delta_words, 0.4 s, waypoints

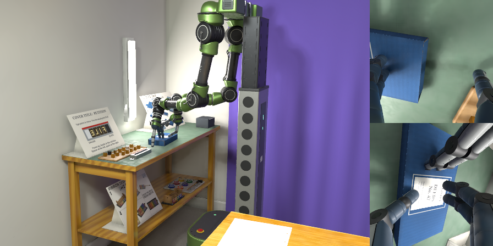R -119 549 2543, -56 83 2, -83 -56 4, 36, tips 0 -28 147, 12 25 147, -12 25 147. L -173 579 2437, 3 99 14, -31 14 -94, 126, tips 0 75 146, 12 -74 146, -12 -74 146. Base. Camera 618, 0 19 98, 100 -1 0

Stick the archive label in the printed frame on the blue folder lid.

R left 5 up 1 away 3 ccw 1 tipleft 1 close 13t500502499i500501501m500500500 L right 2 down 16 near 5 tipnear 2 close 9t500499500i500517505m500512504 B501500500
